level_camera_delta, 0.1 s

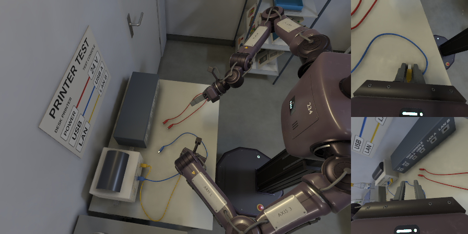R 83 831 520, -78 59 -20, 30 64 70, 23. L 99 1010 324, 23 88 41, 87 0 -49, 21. Base. Camera 1027, 0 88 47, 100 0 0

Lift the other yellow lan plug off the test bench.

R500500500 L500500500500500500479 B500500500
